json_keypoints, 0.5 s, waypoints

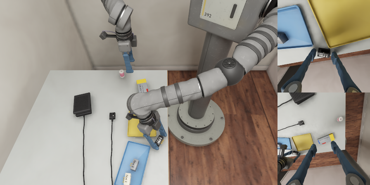R 500 -207 1028, -1 0 -100, -79 -61 1, 55. L 642 70 826, -4 34 -94, -99 -13 0, 58. Camera 907 273 1646, -40 -44 -80, -65 75 -9
{"right": {"points": [501.4, -206.9, 1148.5, 529.7, -183.6, 1028.2, 470.3, -229.6, 1028.8]}, "left": {"points": [647.1, 29.5, 938.8, 603.6, 65.2, 825.9, 680.9, 75.4, 826.2]}}

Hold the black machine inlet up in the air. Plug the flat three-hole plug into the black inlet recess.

{"right": {"points": [618.8, -197.6, 1068.7, 656.6, -198.0, 948.7, 581.5, -196.8, 948.6]}, "left": {"points": [635.6, 115.3, 936.7, 601.9, 71.0, 823.4, 679.4, 80.9, 823.4]}}
